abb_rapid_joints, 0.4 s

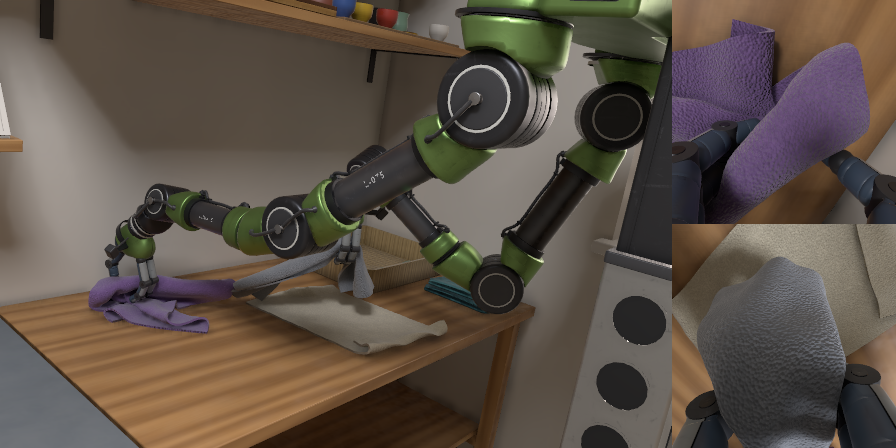R joints -26 16 113 -34 -100 -138, 536 -67 143, 4 0 -100, -86 50 -3, 0, tips 0 1 140, 12 3 144, -12 3 144. L joints 4 45 44 -12 -42 -160, 814 290 37, 14 0 -99, 94 30 13, 40, tips 0 32 146, 12 -25 146, -12 -25 146. Torso joints 588. Base. Camera -286 939 533, 63 -74 -23, -73 -67 13
T_ROB_R: MoveAbsJ [-26.2,15.7,113.5,-33.8,-100.0,-138.0], vmax, fine, tool0;
T_ROB_R: g_MoveTo 0.0;
T_ROB_R: Set_thumb [0.0,0.9,140.3];
T_ROB_R: Set_index [11.5,3.0,143.7];
T_ROB_R: Set_middle [-11.5,3.0,144.0];
T_ROB_L: MoveAbsJ [4.2,45.3,43.8,-12.3,-42.5,-160.2], vmax, fine, tool0;
T_ROB_L: g_MoveTo 39.6;
T_ROB_L: Set_thumb [0.0,31.5,146.3];
T_ROB_L: Set_index [11.5,-24.9,145.9];
T_ROB_L: Set_middle [-11.5,-25.4,146.1];
Set_torso [587.9];
Set_base [0.0,0.0,0.0];

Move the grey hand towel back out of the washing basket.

T_ROB_R: MoveAbsJ [-26.6,15.2,114.4,-34.4,-100.9,-137.5], vmax, fine, tool0;
T_ROB_R: Set_thumb [0.0,14.6,132.1];
T_ROB_R: Set_index [11.5,-10.7,136.5];
T_ROB_R: Set_middle [-11.5,-10.7,136.8];
T_ROB_L: MoveAbsJ [4.0,44.1,48.3,-12.2,-45.8,-160.2], vmax, fine, tool0;
T_ROB_L: g_MoveTo 66.0;
T_ROB_L: Set_thumb [0.0,37.3,145.3];
T_ROB_L: Set_index [11.5,-45.5,145.8];
T_ROB_L: Set_middle [-11.5,-44.9,146.0];
Set_base [0.0,0.2,0.0];
